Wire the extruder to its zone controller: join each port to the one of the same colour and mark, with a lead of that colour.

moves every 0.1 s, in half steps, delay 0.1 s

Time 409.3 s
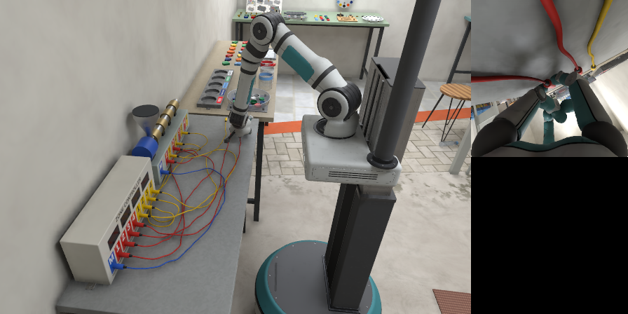C534 R507719626507569572508427568038t500528600i514497646m515520606r483521607l489498643e528579561

hold
Rl509500495
Ri492496497
hold
hold
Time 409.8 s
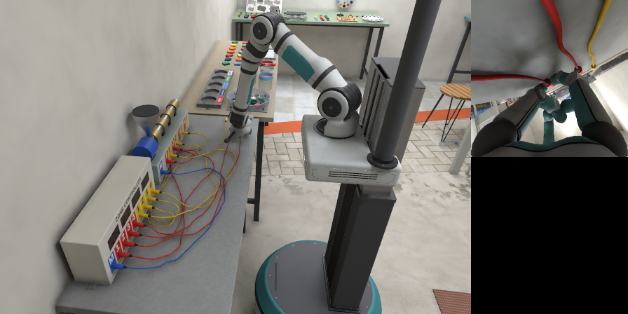C534 R507719627507569572508427568038t500528600i514497646m515520606r483521607l488497644e528579562

Ri481505488l517505489
Ri480505487l519505486
hold
Ri480503488l518501488
Rl517500489
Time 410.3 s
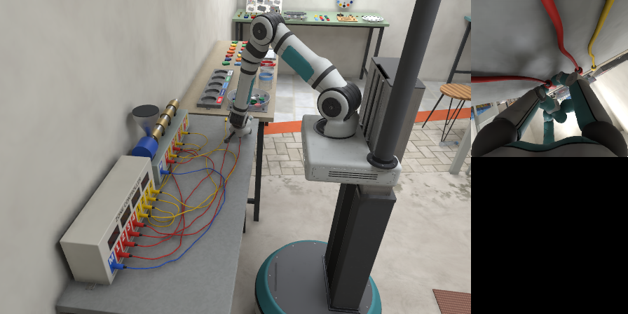C534 R507719627507569572508427568038t500528600i514499646m515520606r483521607l490501642e528579562

R502498500
Ri480502487l516499490
hold
hold
R492486500
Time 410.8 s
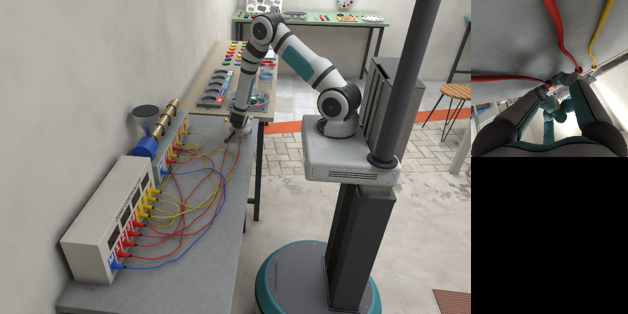C534 R507719627507569572507427568038t500528600i514499646m515520606r483521607l490500642e528579562

R482472502500496500500
R464454503500488500500
R449440500500478500500
R446446499498466500500
R454460497498458500500
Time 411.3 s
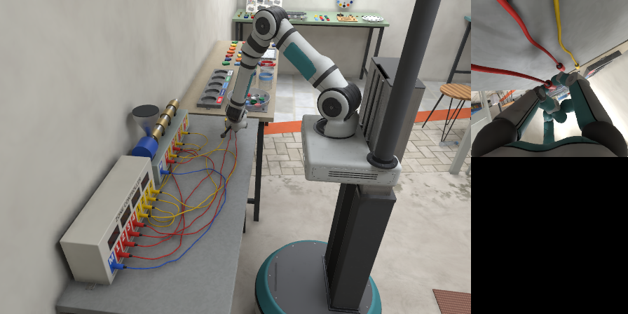C534 R498708627498569573499427569038t500528600i514499646m515520606r483521607l489500642e532571557

R460472497500456500500
R465480498500454500500
R467486498498454500500
R464490497498456500500
R464492497498456500500
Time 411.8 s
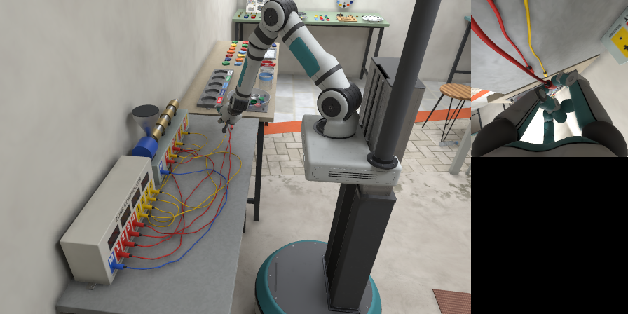C534 R486703626469570565470428563038t500528600i514499646m515520606r483521607l490500642e538566558

R464494497498454500500
R465496498500456500500
R465500498500456500500
R466502496498458500500
R468500497498460500500
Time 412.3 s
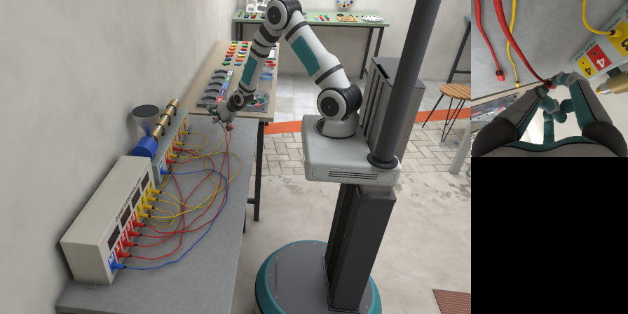C534 R475702625446571546446429546038t500528600i514499646m515520606r483521607l490500642e541568563

R468502497500460500500
R468506496500458500500
R466508496500458500500
R464512497500458500500
R462518497500458498500
